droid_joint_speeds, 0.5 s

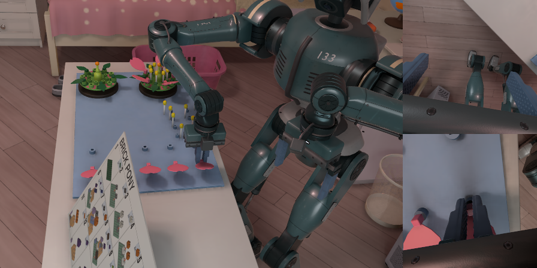R joints 83 30 -99 112 -98 84 -160, 374 -88 34, -4 -5 -100, -89 46 1, 10. L joints 120 56 -101 109 -70 98 -127, 409 252 257, 0 0 -100, 0 -100 0, 110. Torso joints 357. Base. Camera 1037 584 858, -55 -57 -61, -77 63 10

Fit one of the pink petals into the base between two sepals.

[0.04, 0.02, 0.04, 0.03, 0.05, 0.04, 0.00, 0.95, 0.00, 0.00, 0.00, 0.00, 0.00, 0.00, 0.00, 0.00, 0.000, 0.000, 0.000, 0.000]
